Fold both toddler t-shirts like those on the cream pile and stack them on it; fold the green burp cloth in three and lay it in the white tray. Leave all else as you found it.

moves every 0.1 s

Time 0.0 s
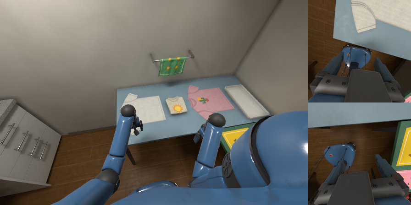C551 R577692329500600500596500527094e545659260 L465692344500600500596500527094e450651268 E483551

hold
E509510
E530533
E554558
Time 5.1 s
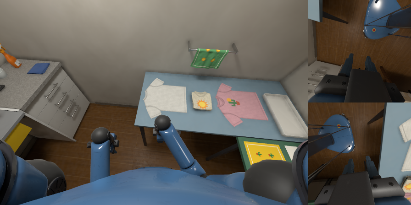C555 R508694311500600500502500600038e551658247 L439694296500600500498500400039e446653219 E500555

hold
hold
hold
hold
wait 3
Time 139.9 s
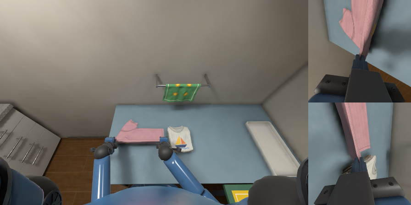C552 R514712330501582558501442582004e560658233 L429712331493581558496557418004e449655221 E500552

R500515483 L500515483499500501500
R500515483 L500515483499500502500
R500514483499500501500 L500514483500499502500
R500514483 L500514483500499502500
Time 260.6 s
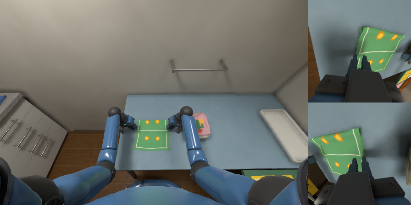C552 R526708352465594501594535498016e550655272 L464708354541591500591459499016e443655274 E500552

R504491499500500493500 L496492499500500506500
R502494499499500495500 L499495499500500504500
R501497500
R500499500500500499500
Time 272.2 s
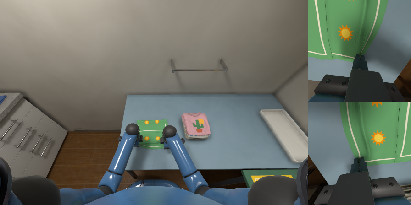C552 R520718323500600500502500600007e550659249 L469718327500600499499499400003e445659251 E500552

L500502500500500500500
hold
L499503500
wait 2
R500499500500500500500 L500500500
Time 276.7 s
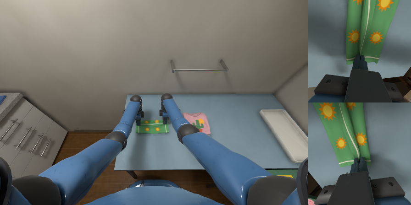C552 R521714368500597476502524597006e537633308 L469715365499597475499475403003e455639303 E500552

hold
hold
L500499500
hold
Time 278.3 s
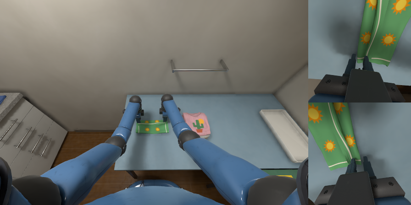C552 R521714375500600495502505600024e538638302 L469714373500600495498495400025e454642298 E500552

R500497512506500500500 L500498513506500500500
R500496507505500500500 L500496508505500500500
R500495503504500500500 L500493504504500500500
R500491501503500500500 L500491501503500500500
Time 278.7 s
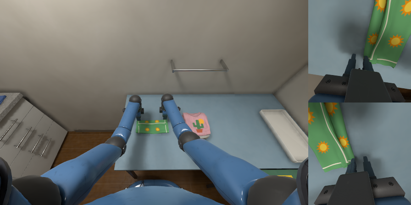C552 R521712380500600504502496600024e539639301 L470712378500600504498504400025e454643298 E500552

R500488501502500500500 L500489500502500500500
R500489500 L500489500
R500491500501500500500 L500490500501500500500
R500493501 L500493500
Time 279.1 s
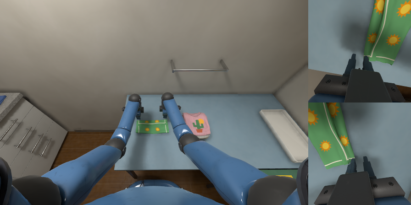C552 R521707380500600506502494600024e539640299 L470707378501600507498507400025e453644296 E500552

R500496500 L500496500
R500498500 L500498500
hold
hold
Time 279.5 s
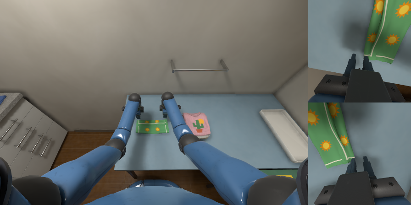C552 R521707380500600507502493600024e539640299 L470706378501600507498507400025e453644296 E500552

R499499497500500500490 L500500497500500500490
R498499494 L501500494
R498500490 L503500491
R497500487 L503500488
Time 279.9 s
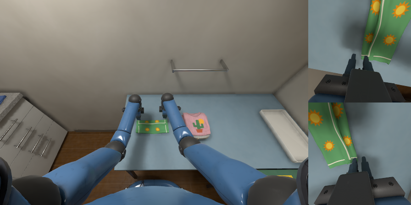C552 R520706377500600507502493600014e539642296 L470706375501600507498507400020e453645294 E500552

R496501483 L504501484
R495502481499500500500 L505502482499499501500
R495502481 L505502482
R495503481499500500500 L504503482499500500500
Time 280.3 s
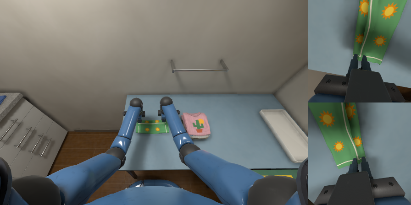C552 R518707369500600506502494600014e539646290 L472707368500600506499506400015e453649287 E500552

R495505479498500500500 L504506481498500500500
R495507479 L505508481
R496510483499500500500 L504510484499500500500
R498512487498500500500 L503512488498500500500
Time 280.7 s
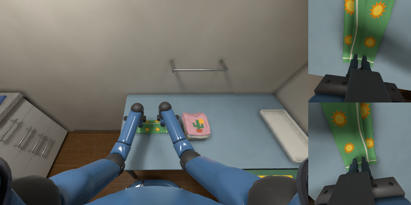C552 R516711361500600504502496600014e540650283 L474711360499600504499504400015e453652281 E500552

R499512492 L502512493
R500513495 L500512496
R500511498 L499510498
R500507500 L500507500
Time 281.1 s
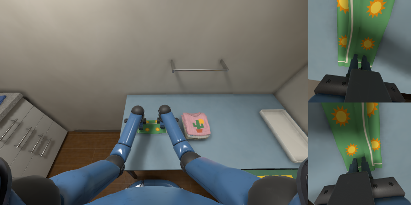C552 R516716359500600502502498600014e540650281 L474716358499600503499503400015e453652280 E500552

L500503500
R500500500
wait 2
R500500500 L500500500
R500501500
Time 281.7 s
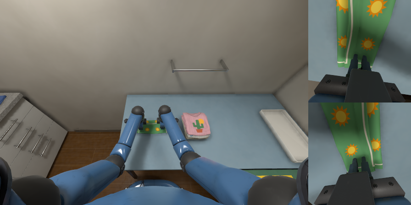C552 R516717359500600503502497600014e540650282 L474717359499600503499503400015e453652280 E500552

hold
R500501500
hold
hold
R500501503500500500540 L500501503500500500540
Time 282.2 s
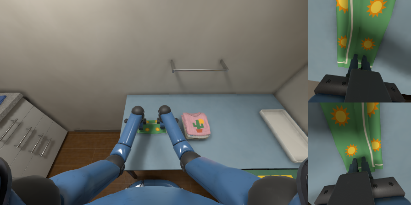C552 R516717359500600503502497600014e540650282 L474717359499600503499503400015e453652280 E500552

R500501507500500500540 L500502507500500500540
R500501510500500500540 L500502511500500500540
R500501512500500500540 L500501513500500500540
R500501513500500500540 L500501513500500500540
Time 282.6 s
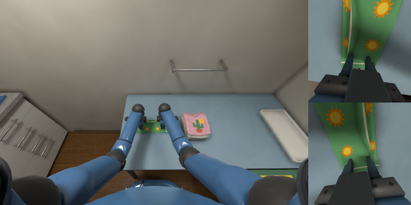C552 R516717364500600503502497600047e539648286 L474717364499600503498503400044e454650285 E500552

R500501512500500500533 L500501511500500500537
R500501506 L500501506
L500501502
R500501500
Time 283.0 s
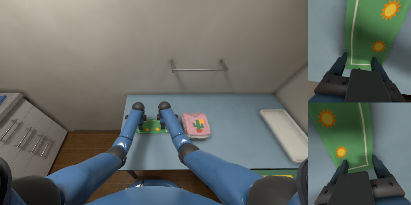C552 R516717367500600502502498600074e538646290 L474717366499600502498502400074e454648288 E500552

hold
hold
R500498500 L500499500
R500494500 L500495500
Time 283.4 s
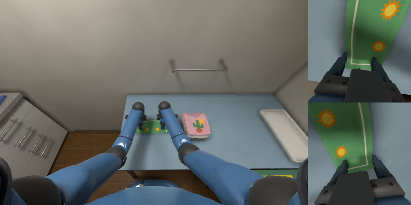C552 R516716367500600502502498600074e538646290 L474716366499600502499502400074e454649288 E500552

R501490499 L500491499501500499500
R501487499 L499488499
R500491499501500500500 L499491499
hold
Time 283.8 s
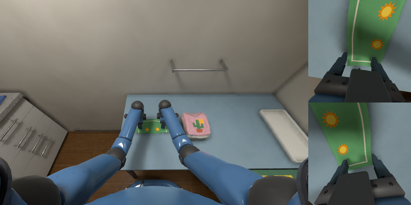C552 R516712366500600503502497600074e539647288 L474713366500600503499503400074e454649287 E500552

R500500500
hold
hold
hold
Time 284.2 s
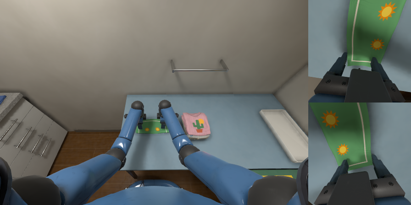C552 R516713366500600503502497600074e539647288 L474713366500600503499503400074e454649286 E500552

R503495496500500500460 L498495496500500500460
R505491491 L496490492
R508491485 L495490486
R509493481501500500500 L494493480501500500500
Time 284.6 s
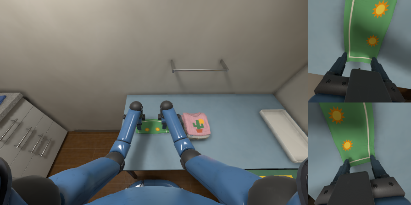C552 R519709362500600503502497600056e540649284 L472709361500600504499504400069e453651283 E500552

R509496479 L494497479
R508499480 L495499481
R506501483 L496500484
R504501486 L497501487
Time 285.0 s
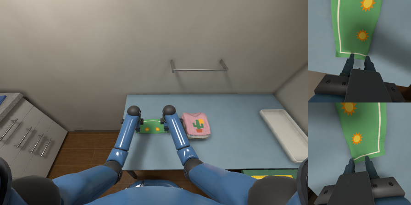C552 R521709354500600504502496600034e543654275 L470709354500600504499504400034e450654274 E500552

R502501490 L498502490
R501501493 L499501493
hold
hold
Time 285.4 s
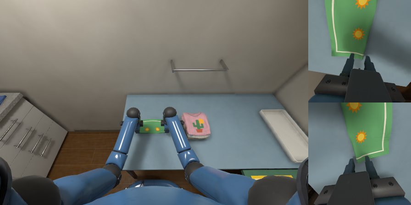C552 R522709351500600504502496600034e544655272 L469709351500600504499504400034e450655271 E500552

hold
R500502500 L500502500
R500505500 L500505499
R501508500 L500508499
R501511499 L501511499499501500500
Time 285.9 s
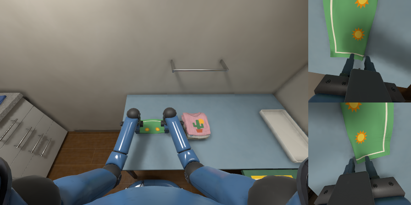C552 R522711351500600504502496600034e544655272 L469711351500600504499504400034e450655271 E500552

R500512499 L501512499
R500512499 L500511499
R500509500 L500509499
R500506500 L500506500
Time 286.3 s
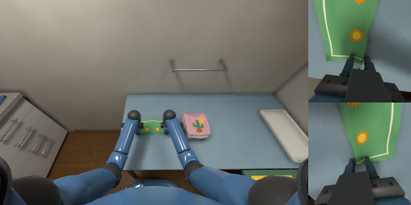C552 R522717351500600504502496600034e544655271 L469716350500600503498503400034e450655271 E500552

R500502500 L500502500
hold
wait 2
L500501500
R500501500 L500502500
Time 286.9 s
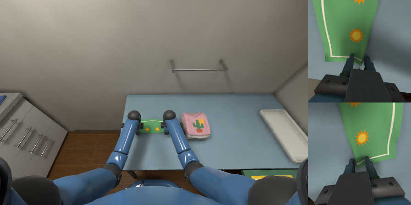C552 R522717351500600504502496600034e544655272 L470717351500600503498503400034e450655271 E500552

R500502500 L500503500
L500504500
R500501500499500500500
hold
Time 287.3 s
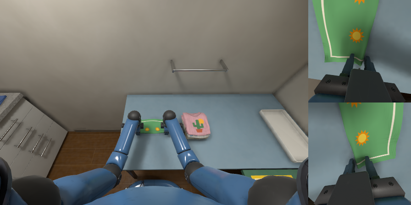C552 R522717351500600504502496600034e544655272 L470717351500600504498504400034e450655272 E500552

hold
R500501501500500500466 L500504500499500500467
R500501502 L500503502
R500501504 L500503503
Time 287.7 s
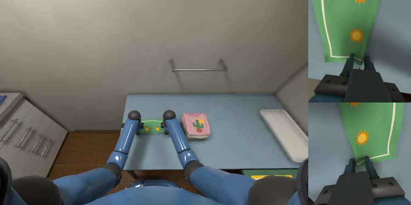C552 R522717351500600504502496600029e544655273 L470717352500600504498504400034e450655272 E500552

R500501505 L500503504
R500502504 L499503504
R500502504 L499504502
L500504501
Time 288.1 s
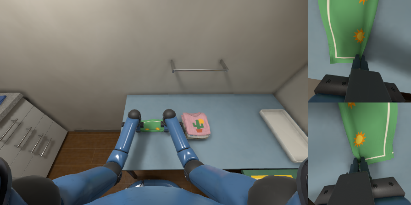C552 R522717353500600504502496600010e543654274 L470717353500600504498504400005e450655274 E500552

L500503501
R501503501
L499504501
hold
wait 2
